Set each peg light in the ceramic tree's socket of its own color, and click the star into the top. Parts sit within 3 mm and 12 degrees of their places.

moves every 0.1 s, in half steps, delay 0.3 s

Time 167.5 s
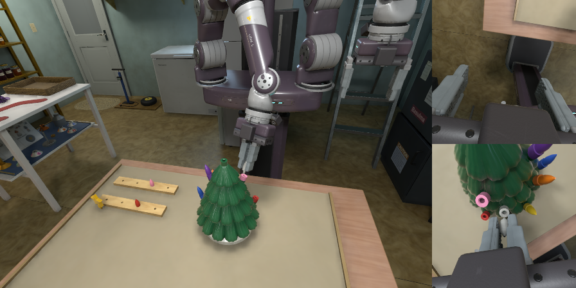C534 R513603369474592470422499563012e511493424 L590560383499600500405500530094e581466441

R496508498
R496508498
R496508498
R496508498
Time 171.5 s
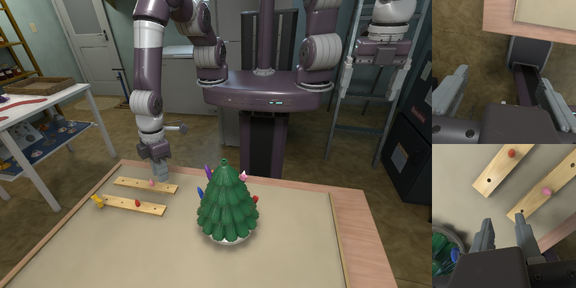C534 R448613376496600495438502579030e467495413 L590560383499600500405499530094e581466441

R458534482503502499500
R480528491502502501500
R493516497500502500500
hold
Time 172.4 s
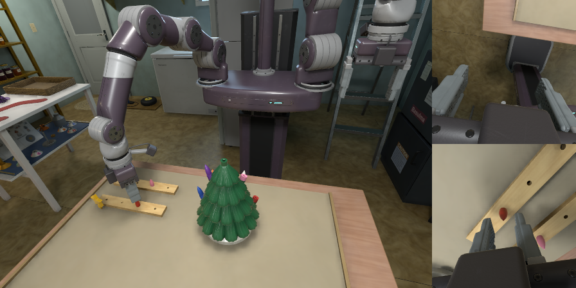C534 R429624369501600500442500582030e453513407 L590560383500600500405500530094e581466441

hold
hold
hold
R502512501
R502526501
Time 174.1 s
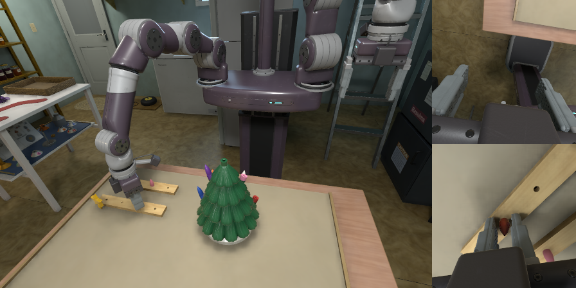C534 R430633369501600500442500582013e452520405 L590560383500600500405500530094e581466441

hold
R501478503
R503456503
R515448511499500502500
R535452519498502504500
R563456531498504506500
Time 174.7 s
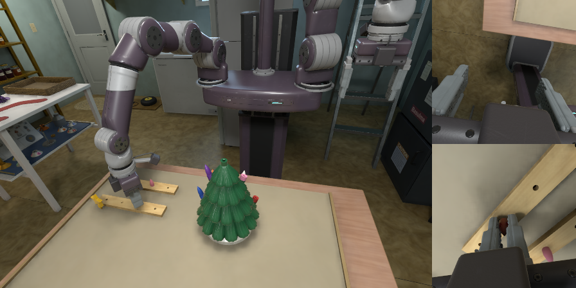C534 R430629369501600500442500582012e453516406 L590560383500600500405500530094e581466441

R583460540498504506500
R595466547499504508500
R600470547499506508500
R601472543496508509500e571450513 Le500502500
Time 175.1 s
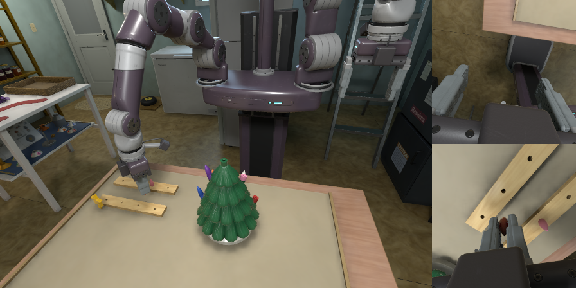C534 R442620374497600498444500583012e461503409 L590560383500600500405500530094e581466441

R602474541496508509500
R604476537496506509500
R607476534493506510500
R607474530493508510500
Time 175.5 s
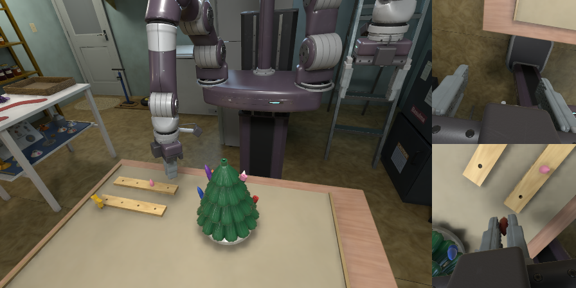C534 R463613383489599496448497586012e476492412 L590560383500600500405500530094e581466441

R608474528493508510500
R608476522493508510500
R607478515494508508500
R608480502494508508500
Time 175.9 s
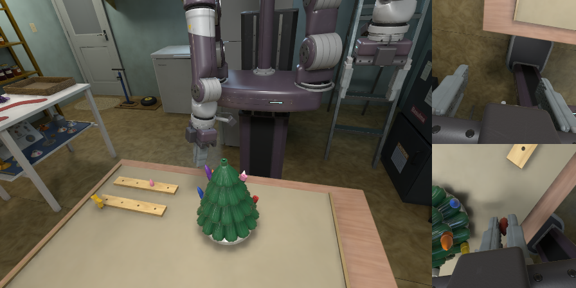C534 R485608388480598493453497588012e495487420 L590560383500600500405500530094e581466441

R608484491494508508500
R604490470494508508500
R595498449494506508500
R575510425494506508500
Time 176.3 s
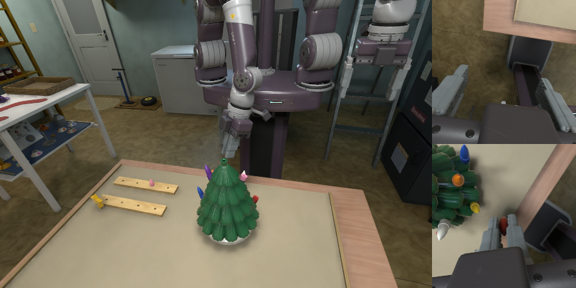C534 R504604389473596491457497590012e507486424 L590560383500600500405500530094e581466441

R555520410492506508500
R529532410493504506500
R511536422494502504500
R498534449
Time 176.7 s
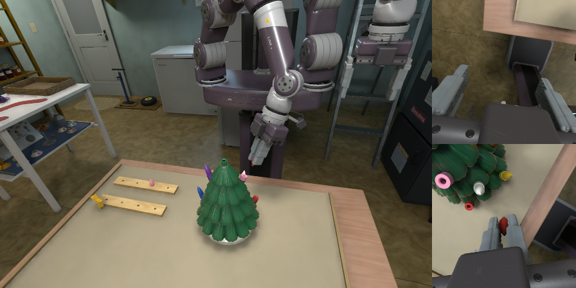C534 R523606374464593489463497593012e522497417 L590560383500600500405500530094e581466441

R490528476496500500500
R492516492
hold
R499500502
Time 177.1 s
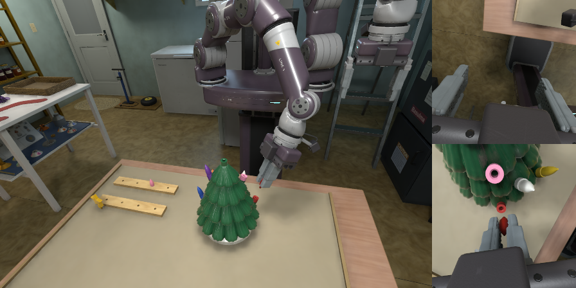C534 R524613362462592488464498593012e524506411 L590560383500600500405500530094e581466441

hold
hold
hold
R497498503
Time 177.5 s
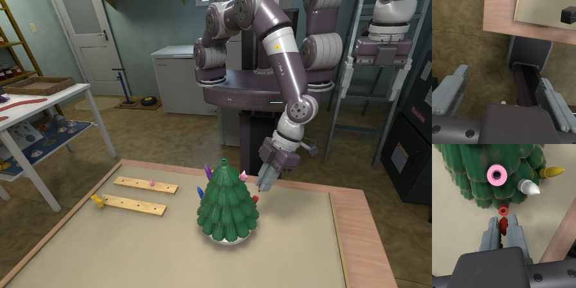C534 R523614362462592487464499593012e524508410 L590560383499600500405499530094e581466441

R495498502
hold
hold
hold
R497500503
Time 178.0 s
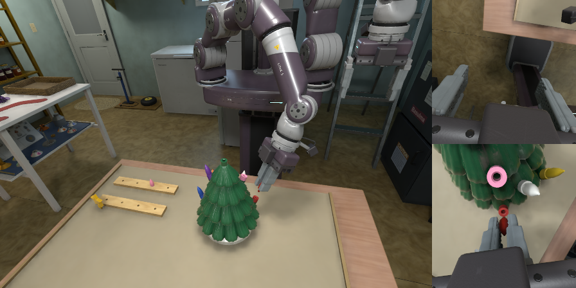C534 R523614362462592487464499593012e524508410 L590560383499600500405499530094e581466441

R497504501
R496508500
R494508500
R494508500
R496508500
R496508500
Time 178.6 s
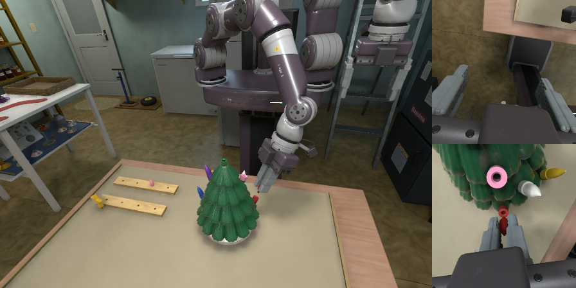C534 R522615362462592487464498593012e524509409 L590560383499600500405499530094e581466441

R494508500
R493508501
R495508502
R495508502
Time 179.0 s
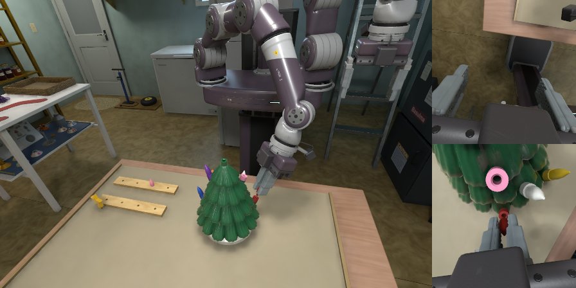C534 R522617361462592487464499593012e523511408 L590560383499600500405499530094e581466441

R496508500
R494508500
R494508500
R495506502
